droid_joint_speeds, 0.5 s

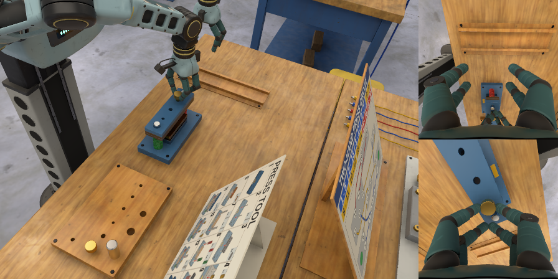R joints 120 -5 -124 86 -53 61 97, 426 64 139, 0 0 -100, -90 43 0, 20, tips 18 -18 131, 19 18 131, -19 7 127, -19 -7 127. L joints 112 70 -106 123 -82 90 53, 398 264 191, 0 0 -100, 100 1 0, 66, tips 19 41 131, 19 -41 131, -19 -41 131, -19 41 131. Torso joints 744. Camera 791 -629 803, -24 62 -74, 90 43 7

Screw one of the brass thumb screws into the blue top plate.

[0.18, -0.08, -0.24, 0.04, 0.32, -0.17, 1.38, 0.95, -0.001, -0.010, 0.004, 0.000, 0.013, 0.005, 0.000, 0.000, 0.000, 0.000, -0.002, 0.002, 0.00, 0.00, 0.00, 0.00, 0.00, 0.00, 0.00, 0.40, 0.000, 0.000, 0.000, 0.000, 0.000, 0.000, 0.000, 0.000, 0.000, 0.000, 0.000, 0.000, 0.000]
